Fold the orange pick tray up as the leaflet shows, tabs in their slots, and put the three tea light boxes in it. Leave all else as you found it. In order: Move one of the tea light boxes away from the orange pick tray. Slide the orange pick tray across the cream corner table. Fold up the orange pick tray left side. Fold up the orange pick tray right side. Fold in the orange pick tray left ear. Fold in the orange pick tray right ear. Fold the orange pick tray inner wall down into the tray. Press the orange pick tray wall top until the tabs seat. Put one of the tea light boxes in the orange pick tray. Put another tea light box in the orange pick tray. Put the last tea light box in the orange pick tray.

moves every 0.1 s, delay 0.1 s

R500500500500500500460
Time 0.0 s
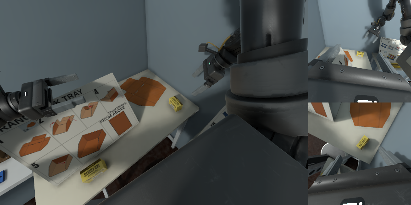C550 R545582348460590516521492597110e531475326 L440556317584507554554503416110e358587234 E469551

R492496500498498501500 L495499500498497501500
R479491501496495503500 L488499500494492504500
R469486500494492504500 L482498500491488506500
R466485497493492503500 L478497500490487506500
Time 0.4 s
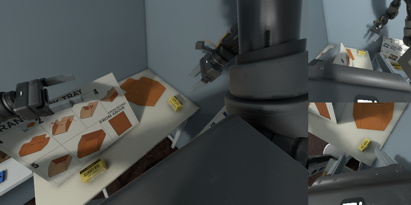C550 R538580348456589509515498599073e526475324 L437556317578515560561500421110e355583232 E469551

R467484494494493503500 L477497500489486507500
R468483492496493503500 L477497500489485507500
R470483489498494503500e492488475 L477497500489485507500
R471483487498494503500e498484471 L478497500489486507500
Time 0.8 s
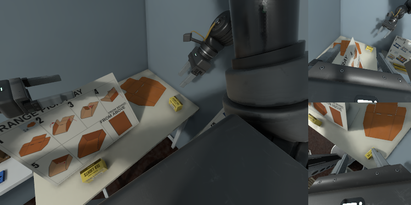C550 R525573345453588499506504600070e519473316 L427555317563531571576495435110e351570230 E469551

R473482485498495503500e497486471 L477497499488485507500
R474482484499495502500e490491473 L477497499488485507497
R475483482499495502500e487492472 L477497499489485507500
R475483480500495502500 L476497499489486508500
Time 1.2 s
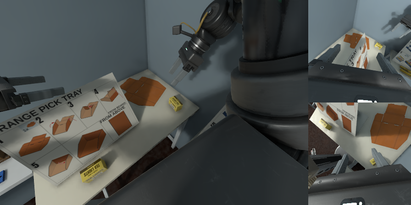C550 R514566339451587494499506600070e516468304 L418554317544547576588494453107e349555232 E469551

R476483478500495502500e494491468 L476497498489486508500e500451500
R479483477500496501500e500488464 L477496497489485507500e502447497
R483482476500495501500e502489465 L478496497489485507500e504450497
R488481477500494501500e504491467 L479497497490487507500e507458501
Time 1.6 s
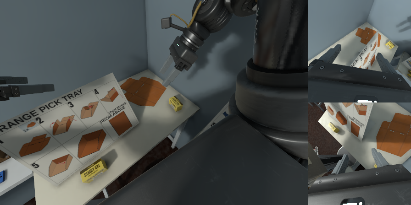C550 R505559330450586491492506600070e515465291 L409553316524562575596497472107e350537232 E469551

R492485483500494501500e506493475 L484498498492490505500e506469501
R496492492e505496488 L492499499
Re502498497
L500500501
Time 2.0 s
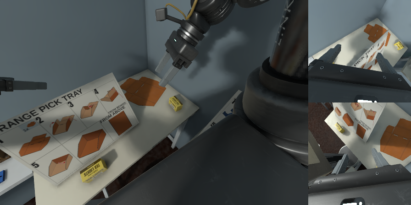C550 R503555326450586489487505599070e516463284 L404552316514568572598500481107e352529232 E469551

hold
L500499500
R501494500e500494500 L500494500e500494500
R501486500e500486500 L500486500e500486500
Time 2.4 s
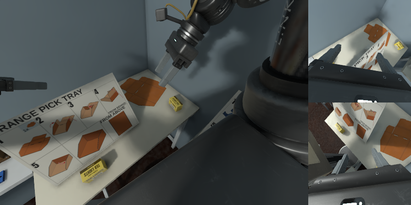C550 R503555326450586488487506599070e516463284 L404552316514568572598500480107e352529232 E469551

R500479500e500479500 L501479500e500479500
R500479500e499478501 L501479499e500478500
R500484500e499483501 L501484500e500483500
Re499491500 L500492500e500492500
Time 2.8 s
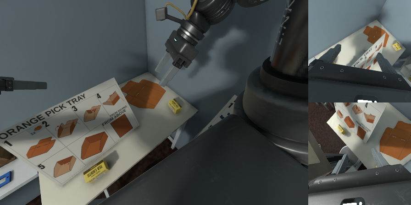C550 R503555326450586489487506599070e516463285 L404552316514568572598500480107e352529232 E469551

R500499500
hold
hold
hold
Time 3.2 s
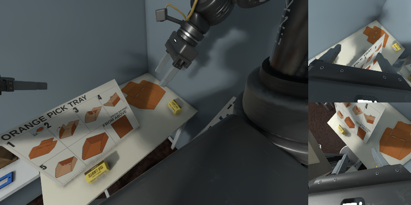C550 R503555326450586489487506599070e516463284 L404552316515568572598500480107e352529232 E469551

hold
Re511495497
Re522491494
Re529489494
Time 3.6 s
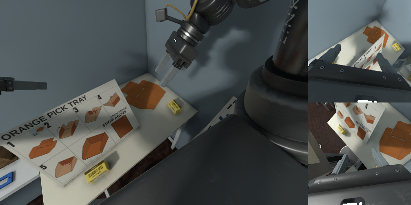C550 R503555326450586488487506599070e521461284 L404552316515568572598500480107e352529232 E469551

Re523492495
hold
hold
hold
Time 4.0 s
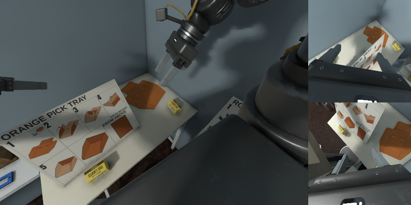C550 R503555326450586489487506599070e526459283 L404552316514568572598500480107e351529232 E469551

hold
B500500496
B500500488
B499500477
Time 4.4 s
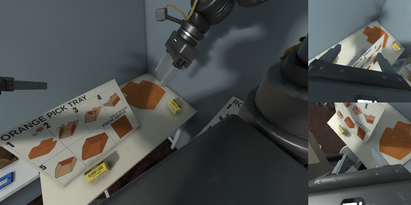C550 R503555326450586489487506599070e526459283 L404552316515568572598500480107e352529232 E469551

L501500501 B499500466
R502500500 B499500457
B498500450
L501500501 B498500442
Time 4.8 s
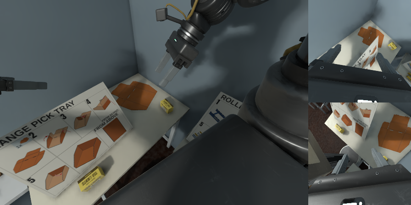C550 R503555326450586489487506599070e526459282 L404552316515568572598500480107e352529232 E469551

B498500434
R501500500 B498500428
L501500501 B497500425
B497500420
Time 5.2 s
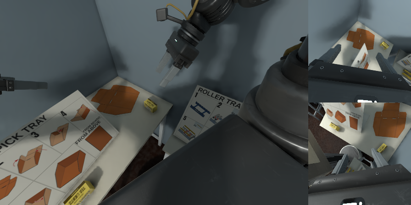C550 R503555326450586488487506599070e526459282 L404552316515568572598500480107e352529232 E469551

L501499500 B498500416
B498500415
B497500416
B497500416
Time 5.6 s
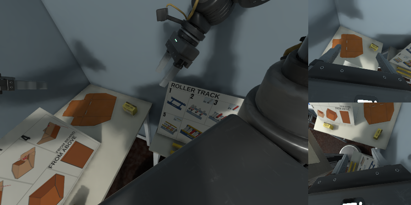C550 R503555326450586488487506599070e527459282 L405552316515568572598500480107e352529232 E469551

R501499499 B498500420
B498500423
B497500427
B497500433
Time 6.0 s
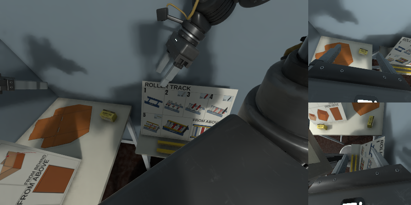C550 R504555326450586488487506599070e527459282 L405552316514568572598500480107e352529232 E469551

B498500439
B499500447
R499500500 L499500499 B499500457
B499500466
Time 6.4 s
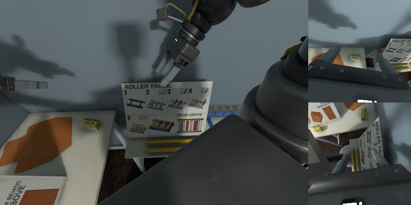C550 R503555326450586489487506599070e526459282 L405552316514568572598500480107e352529232 E469551

B499500476
R499500499 B499500485
R499500499 L499500498 B497500494
B488500499
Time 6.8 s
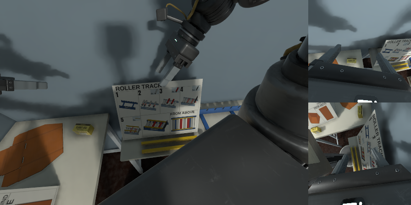C550 R503555326450586489487506599070e526459282 L404552316514568572598500480107e352529232 E469551

B472500501
B459500500
B455500500
B460500499
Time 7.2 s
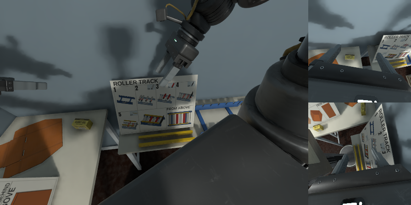C550 R503555326450586488487506599070e526459283 L404552316515568572598500480107e352529232 E469551

B475500499
R496503507499500499500
hold
hold
